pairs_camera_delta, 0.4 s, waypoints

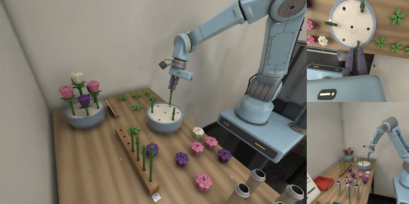R 84 -70 679, -27 92 28, -76 -38 52, 6. Base. Camera 482, 3 -84 -54

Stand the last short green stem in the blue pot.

position x=+2 y=+9 z=+3 grip=-3 | base forward=+0 left=+0 turn_left=+0.0
